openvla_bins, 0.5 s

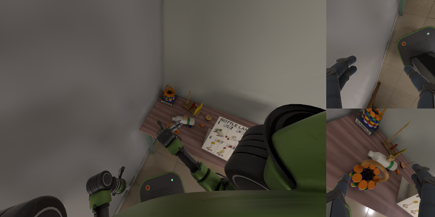R 55 125 826, 42 -22 88, 77 -43 -47, 126, tips 0 -74 146, 12 73 146, -12 73 146. L -258 433 701, -27 44 85, 92 37 10, 100, tips 0 59 145, 12 -58 147, -12 -58 146. Base. Camera 1783, 0 -55 -83

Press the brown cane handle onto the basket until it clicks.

131 120 127 102 102 189 255 128 128 128 128 128 128 128 128 128 128 128 128 128 128 128 203 128 128 128 128 128 128 128 128 128 128 128 128
